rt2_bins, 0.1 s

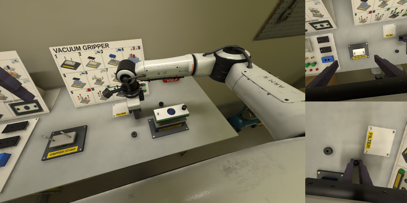R 432 -8 835, 0 0 -100, 100 -1 0, 17. L 401 331 1083, 0 0 -100, 0 -100 0, 128. Base. Head -14 51. Camera 144 -19 1286, 61 -15 -78, -24 -97 0

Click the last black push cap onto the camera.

0 128 128 141 128 128 128 255 128 128 128 128 128 128 0 128 128 128 128 128
